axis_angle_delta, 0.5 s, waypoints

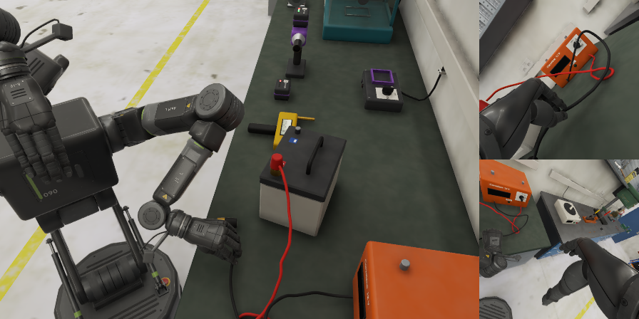R 369 26 1303, 0 0 -100, 100 0 0, 96, tips 15 -12 123, 21 106 124, 4 106 125, -13 107 122, -28 104 102. L 514 294 931, 36 47 -81, -69 -45 -57, 2, tips 15 -33 126, 22 -51 126, 3 -51 126, -13 -47 122, -28 -49 109. Camera 960 50 1731, -63 38 -68, 53 85 -1

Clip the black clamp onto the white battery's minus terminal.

right position: 0.0 0.0 0.0
left position: 1.8 -2.0 -0.4; rotation: 0.64 -0.69 -0.34 14.4; gripper: 0.0; thumb: 0.2 -2.3 -0.8; index: -0.2 1.0 -0.4; middle: 0.1 0.5 -0.3; ring: 0.0 0.0 0.0; little: 0.0 0.0 0.0
